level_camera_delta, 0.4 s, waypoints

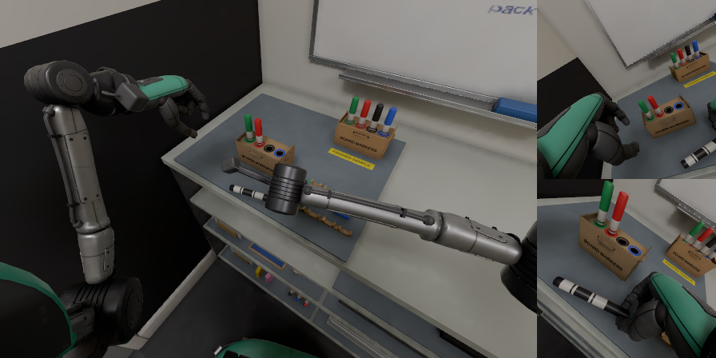R 5 460 330, -19 98 8, 38 0 92, 5, tips 15 32 124, 16 58 125, 7 45 63, -10 42 57, -22 41 52. L -156 286 401, 27 94 20, -44 31 -84, 18, tips 15 -24 125, 15 -70 126, 6 -43 74, -10 -40 66, -21 -39 60. Base. Head 16 42. Camera 483, -3 76 65, 100 4 0

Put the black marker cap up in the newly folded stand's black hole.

R500470510507489491495t500506499i501494498m500499501r500500500l501500500 L499500500500500500501t500501500i500500500m500500500r500500499l500500500 B500500500
